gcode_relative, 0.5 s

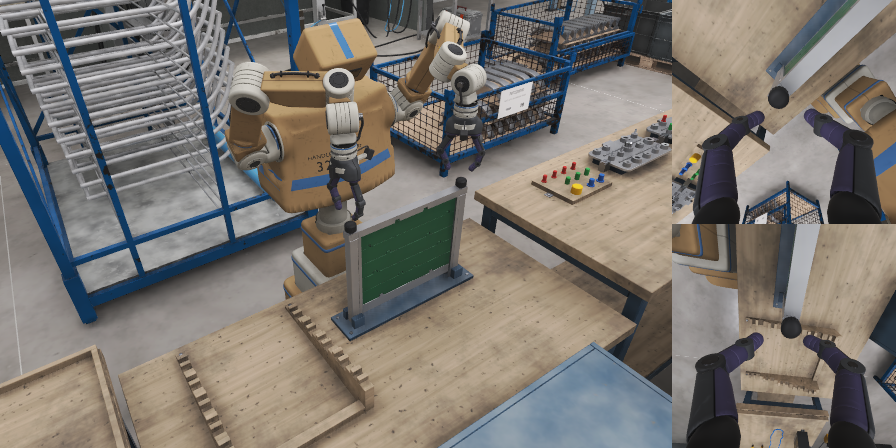R 397 -186 1122, 0 1 -100, 99 11 0, 47, tips 0 -32 146, 0 31 146. L 396 182 1123, 1 0 -100, -68 -74 0, 46, tips 0 32 146, 0 -31 146. Base. Camera 1250 -709 1779, -71 41 -57, 53 85 -5

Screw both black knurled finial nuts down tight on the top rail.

T1 G91 G1 X-62.4 Y-15.1 Z15.7 A0.0 B0.0 C0.0 S50.1
T1 M100 (thumb) 0.0 2.2 0.2
T1 M100 (index) 0.0 -1.4 0.0
T2 G91 G1 X-63.3 Y12.9 Z15.7 A0.0 B0.0 C0.0 S49.7
T2 M100 (index) 0.0 1.3 0.8
